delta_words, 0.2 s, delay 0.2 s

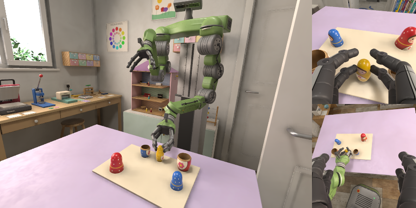R -84 -2 863, -14 75 -64, -92 14 37, 126, tips 18 -74 147, 18 74 147, -18 74 147, -18 -74 147. L 34 348 610, -28 48 -83, -95 0 32, 20, tips 18 18 147, 18 -18 147, -18 -20 147, -18 19 147. Base. Camera 426, 1 24 97, 100 -4 0

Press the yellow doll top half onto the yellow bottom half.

R left 1 near 1 L left 9 up 36 away 3 cw 3 close 1t500500501i500500500m500512497r500488497 B500500500
